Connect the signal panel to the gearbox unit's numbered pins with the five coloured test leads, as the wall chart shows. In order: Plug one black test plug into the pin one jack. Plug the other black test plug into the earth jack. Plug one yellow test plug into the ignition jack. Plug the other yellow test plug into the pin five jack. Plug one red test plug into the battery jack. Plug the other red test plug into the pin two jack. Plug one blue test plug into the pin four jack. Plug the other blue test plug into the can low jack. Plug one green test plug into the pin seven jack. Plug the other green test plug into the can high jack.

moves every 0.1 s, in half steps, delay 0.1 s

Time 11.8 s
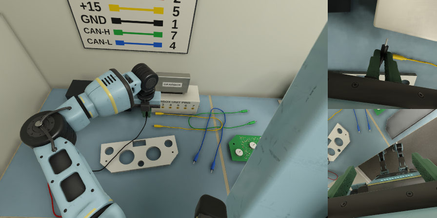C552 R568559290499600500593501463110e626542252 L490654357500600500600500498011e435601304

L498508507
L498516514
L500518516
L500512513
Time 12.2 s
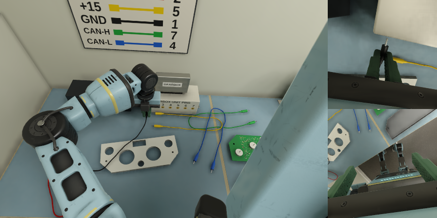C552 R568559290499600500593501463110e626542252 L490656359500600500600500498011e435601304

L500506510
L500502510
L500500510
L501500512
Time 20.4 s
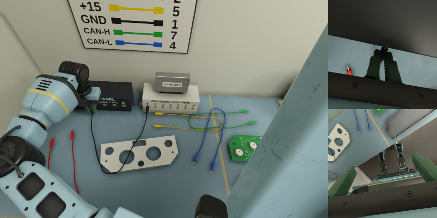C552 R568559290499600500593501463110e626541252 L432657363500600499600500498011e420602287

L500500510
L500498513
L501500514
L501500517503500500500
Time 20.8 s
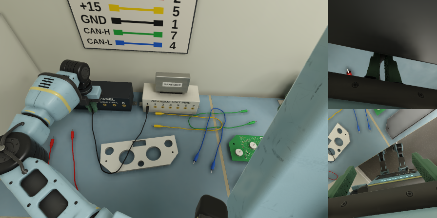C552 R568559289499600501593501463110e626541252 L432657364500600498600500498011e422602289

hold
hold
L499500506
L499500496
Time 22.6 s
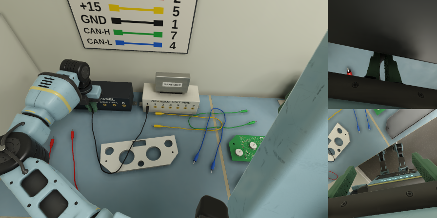C552 R568559289499600501593501463110e626541252 L432656364500600498600500498011e422602289

hold
L500502503
L499502493
L501500492
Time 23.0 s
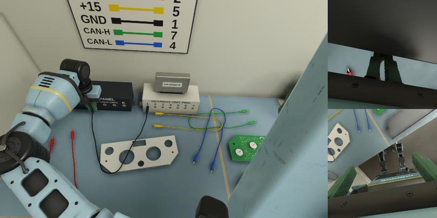C552 R568559289499600501593501463110e626541252 L432656364500600498600500498011e422602289

hold
hold
hold
hold
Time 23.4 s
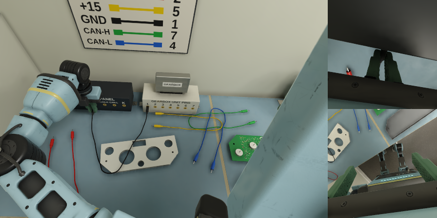C552 R568559290499600500593501463110e626541252 L432656363500600500600500498011e420602287

hold
L498502501
hold
L499502506
L500502510
L500502513
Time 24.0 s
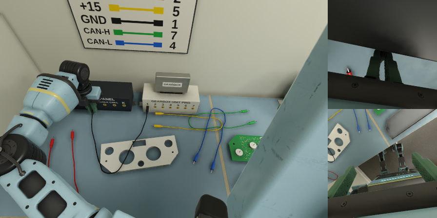C552 R568559290499600500593501463110e626541252 L432656364500600500600500498011e421602288

L501500514
L500500516
hold
hold
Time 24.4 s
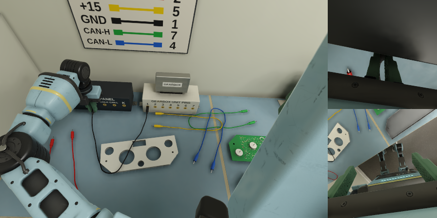C552 R568559289499600501593501463110e626541252 L432657364500600498600500498011e422602289

L500500503
L499500493
L501500492
hold
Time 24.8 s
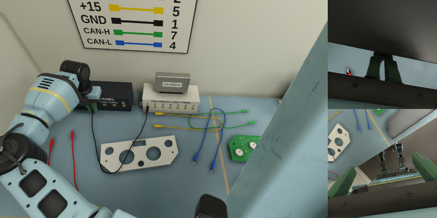C552 R568559290499600500593501463110e626541252 L432657364500600500600500498011e421602288

hold
hold
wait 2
L500496500
L500494503
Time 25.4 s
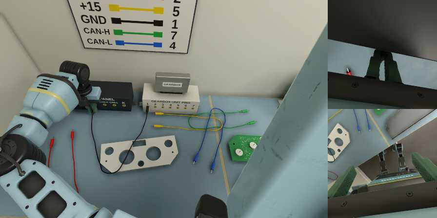C552 R568559290499600500593501463110e626541252 L432657363500600500600500498011e420602287

L499496508
L500498510
L500500513
L501500514
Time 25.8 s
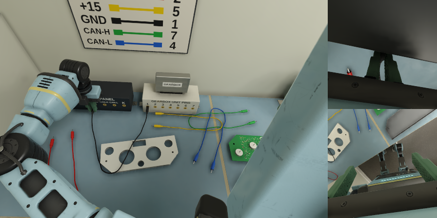C552 R568559290499600500593501463110e626541252 L431656364500600499600500498011e421602288

L500500516
hold
hold
L500500503
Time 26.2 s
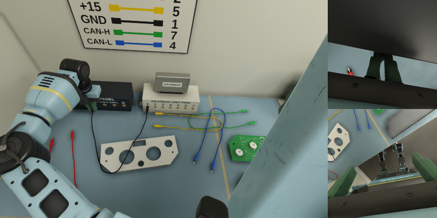C552 R568559289499600501593501463110e626541252 L431656364500600498600500498011e422602289

L501500494
L501500492
hold
hold
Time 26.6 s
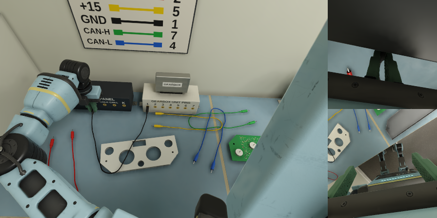C552 R568559290499600500593501463110e626541252 L432656364500600500600500498011e421602287

hold
hold
hold
L497502500
L497504502
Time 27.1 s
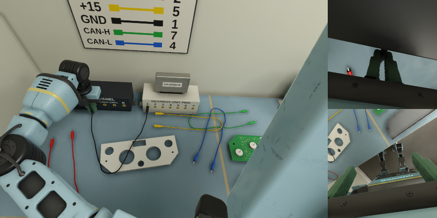C552 R568559290499600500593501463110e626541252 L432656363500600500600500498011e420602287

L498502507
L499500511
L500500513
L501500514
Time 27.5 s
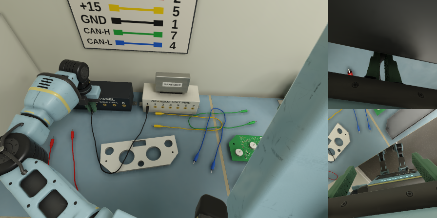C552 R568559290499600500593501463110e626541252 L431656364500600499600500498011e421602288

hold
hold
hold
L500500503
L499500493
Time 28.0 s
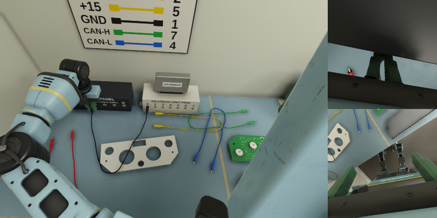C552 R568559289499600501593501463110e626541252 L431656364500600498600500498011e422602289

L501500492
hold
L500500497
hold
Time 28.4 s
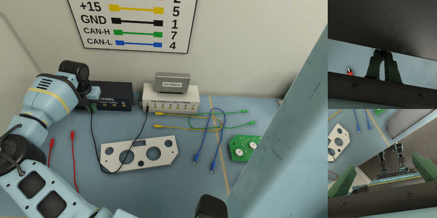C552 R568559290499600500593501463110e626541252 L431656363500600500600500498011e420602287

hold
L503500500
L506498501
hold
L502500503
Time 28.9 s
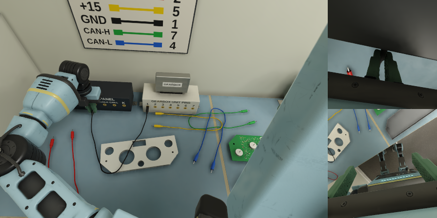C552 R568559290499600500593501463110e626541252 L432656363500600500600500498011e420602287

L501500507
L501500512
L501500514
L501500514
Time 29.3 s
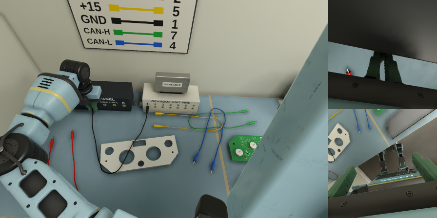C552 R568559290499600500593501463110e626541252 L432656364500600499600500498011e421602288

hold
hold
L500500503
L501500494
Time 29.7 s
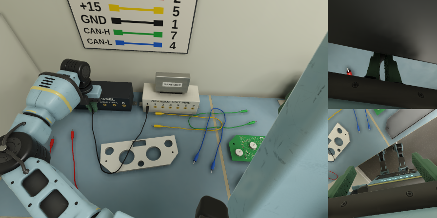C552 R568559289499600501593501463110e626541252 L432656364500600498600500498011e422602289

L501500492
hold
hold
hold
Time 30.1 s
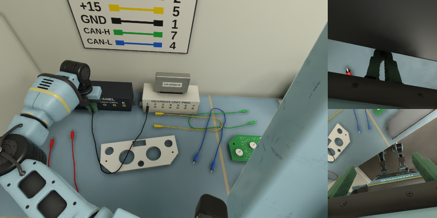C552 R568559290499600500593501463110e626541252 L432656363500600500600500498011e421602287

L497504500
L496506498
L497504500
L500502503
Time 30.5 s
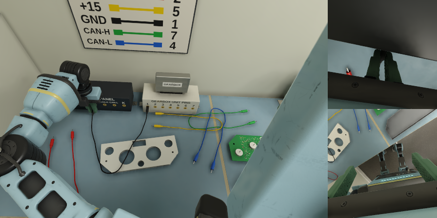C552 R568559290499600500593501463110e626541252 L432657363500600500600500498011e420602287

L501500507
L500500510
L500500513
L500500513
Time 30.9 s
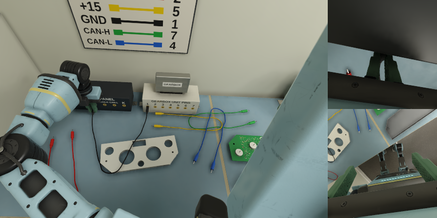C552 R568559290499600500593501463110e626541252 L432657364500600499600500498011e421602288

L501500514
hold
hold
L500500503
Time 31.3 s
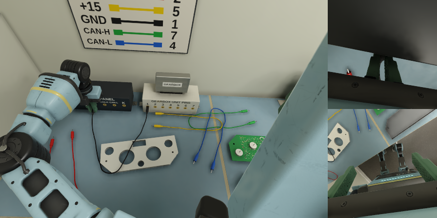C552 R568559289499600501593501463110e626541252 L432657364500600498600500498011e422603289

L499500493
L500500490
hold
hold
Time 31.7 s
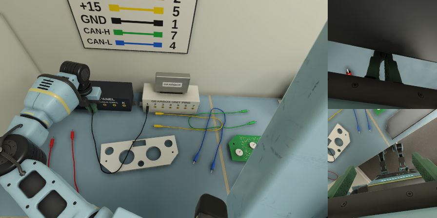C552 R568559290499600500593501463110e626541252 L432657363500600500600500498011e420602287

hold
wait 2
L500494500
L500488500
hold
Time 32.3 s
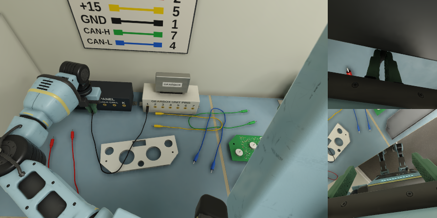C552 R568559290499600500593501463110e626541252 L432657363500600500600500498011e420602287

L500498503
L501500507
L500500510
L500500513
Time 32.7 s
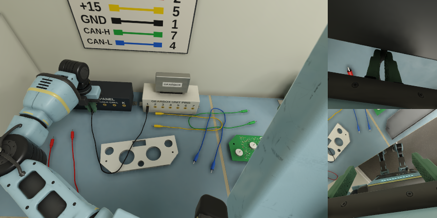C552 R568559290499600500593501463110e626541252 L431656363500600500600500498011e421602288

L500500513
L501500514
hold
hold
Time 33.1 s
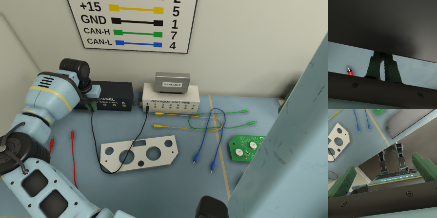C552 R568559289499600501593501463110e626541252 L432655364500600498600500498011e422602289

L500500503
L499500493
L500500490
hold
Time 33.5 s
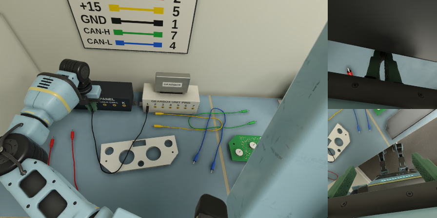C552 R568559290499600500593501463110e626541252 L432656364500600500600500498011e421602288

hold
hold
hold
hold
L499506476
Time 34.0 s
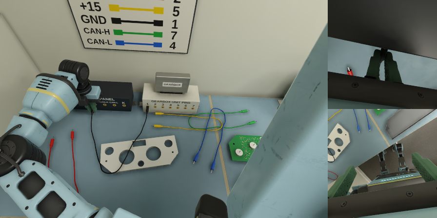C552 R568559290499600500593501463110e626541252 L432655363500600500600500498011e420602287

L498518456
L496538462
L498552481
L499548496
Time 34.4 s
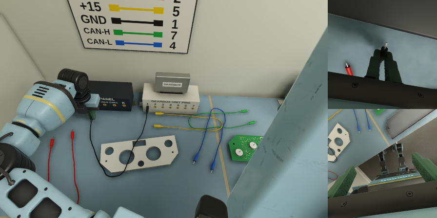C552 R568559289499600501593501463110e626541252 L431661356500600500600500498011e417601281

L502534499
L500518500
hold
hold
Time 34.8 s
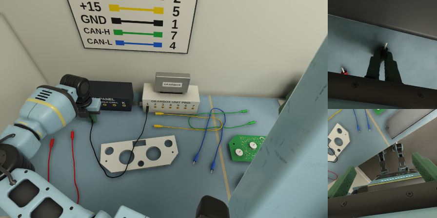C552 R568559289499600501593501463110e626541252 L431665356500600500600500498011e417602281

L500514500500500500510
L500510500500500500506
L501506502
hold
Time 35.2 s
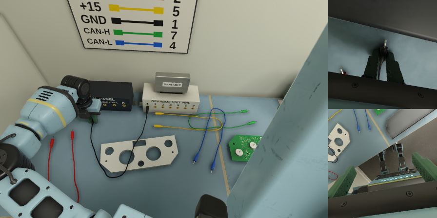C552 R568559290499600500593501463110e626541252 L431666356500600499600500498017e417602281

hold
hold
L500504500
L500508500
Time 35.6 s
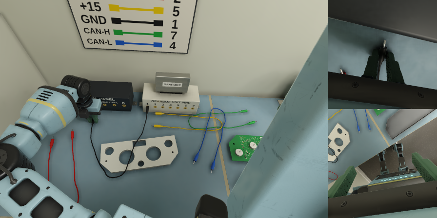C552 R568559290499600500593501463110e626541252 L431666356500600500600500498017e417602281

hold
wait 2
L500506500500500500483
hold
hold
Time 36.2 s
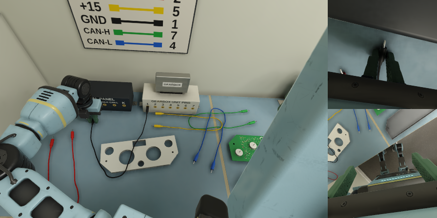C552 R568559290499600500593501463110e626541252 L431666356500600500600500498016e417602281

hold
hold
hold
L503492500
L502466499
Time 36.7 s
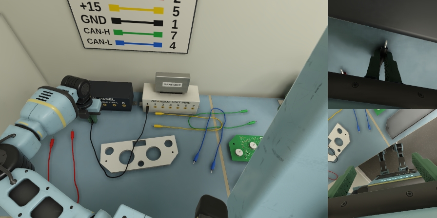C552 R568559290499600500593501463110e626541252 L431666356500600500600500498011e417602281

L500444497
L499438493
L499454496
L499482506
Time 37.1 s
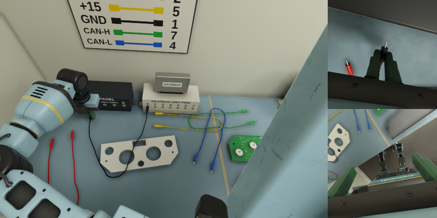C552 R568559290499600500593501463110e626541252 L431657355500600500600500498011e416601280

L500506520
L502516534
L502514532
L501506517
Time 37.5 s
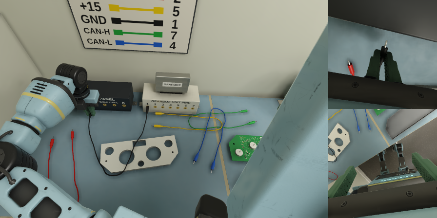C552 R568559290499600500593501463110e626541252 L431656359500600500600500498011e418601283

L501500504500500500500
L500500500
hold
hold
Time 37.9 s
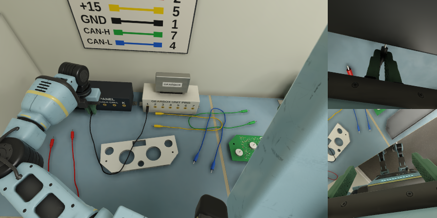C552 R568559290499600500593501463110e626541252 L431657361500600500600500498011e419602285

L502500506
L501500512
L501500514
L500500513
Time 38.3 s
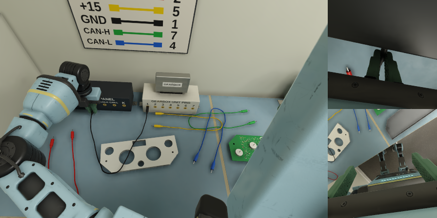C552 R568559290499600500593501463110e626541252 L432657363500600500600500498011e420602286

L500500513
L500500513
hold
hold
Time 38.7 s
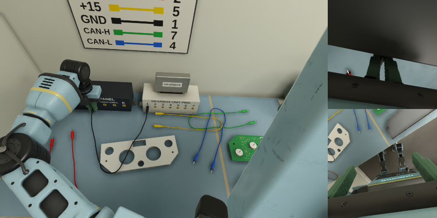C552 R568559290499600501593501463110e626541252 L432657365500600499600500498011e422603289

hold
L500500516
L500500523
L501500527
L500502533
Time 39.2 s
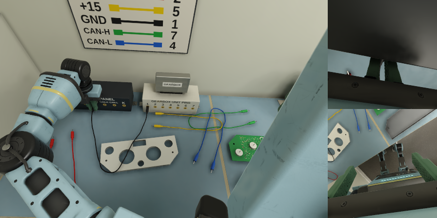C552 R568559289499600501593501463110e626541252 L432657366500600498600500498011e423604291

hold
hold
L499500508
L498500497
